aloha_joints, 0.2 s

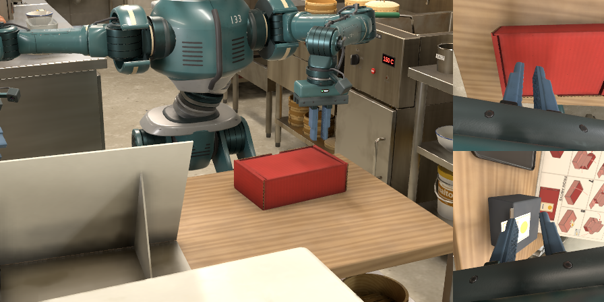R joints 90 112 -92 94 -50 43 29, 402 -589 142, 81 21 -56, 48 32 82, 30. L joints 101 16 -95 65 101 -93 40, 559 85 139, 0 0 -100, -15 -99 0, 14. Torso joints 336. Base. Camera 1891 -652 680, -87 34 -36, 36 93 0
[1.764, 0.288, -1.653, 1.142, 1.754, -1.625, 0.698, 0.13, 1.565, 1.948, -1.608, 1.648, -0.881, 0.751, 0.510, 0.27, 0.336, 0.000, 0.000, 0.000]

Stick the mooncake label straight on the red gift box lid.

[1.765, 0.288, -1.653, 1.142, 1.754, -1.626, 0.697, 0.13, 1.614, 1.929, -1.689, 1.460, -0.723, 0.748, 0.534, 0.27, 0.335, 0.000, 0.000, 0.000]
